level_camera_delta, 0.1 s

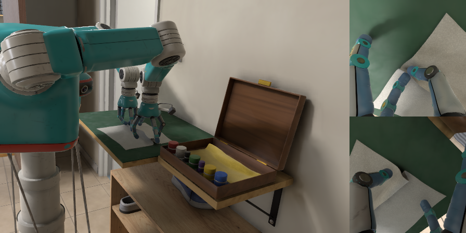R -69 388 1036, 0 100 -1, -91 0 -41, 68, tips 0 -40 123, 96 0 108, 0 41 123, -96 0 108. L -175 414 1229, -1 100 0, 90 1 43, 0, tips 0 8 122, 75 0 122, 0 -3 119, -76 0 122. Base. Camera 427, 2 29 96, 100 -8 0

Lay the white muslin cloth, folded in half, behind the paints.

R497515502t500500500i501500500m500500500r500500500 L500500500t500489493i500500499m500511493r500500500 B500500500
